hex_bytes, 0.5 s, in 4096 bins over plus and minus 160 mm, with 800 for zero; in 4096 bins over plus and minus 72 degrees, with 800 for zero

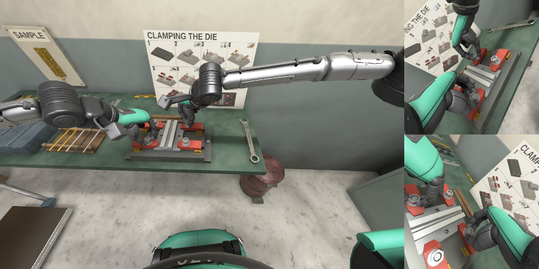R -46 343 352, 0 100 0, -51 0 86, 13, tips 15 32 124, 24 59 125, 7 61 125, -10 40 58, -21 40 52. L -174 343 270, -1 100 0, -52 -1 -85, 13, tips 16 -34 124, 24 -61 125, 6 -62 125, -10 -41 58, -21 -40 52. Base. Camera 427, 1 76 65, 100 -1 0

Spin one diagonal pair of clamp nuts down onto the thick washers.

809806801803802E0BFFF80A8157FC8028028038008008007F48097F77FA80F7FA7F67F58047FD7F8D59FFF7F381E8068067EA80B7FF7EE8047F57F47F27FC7F47F7800800800
